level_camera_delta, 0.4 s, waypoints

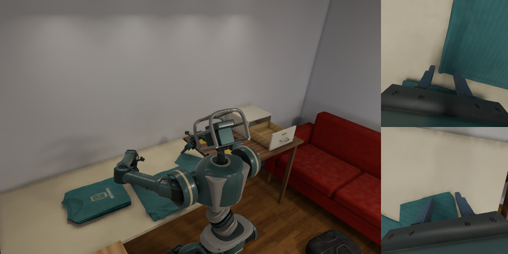R 2 1123 1745, -53 82 22, 38 0 92, 51. L -325 1126 1359, 0 100 1, 57 1 -82, 46. Base. Camera 1944, 2 46 89, 100 -5 0

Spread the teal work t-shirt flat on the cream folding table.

R503520508499500501500 L500520501
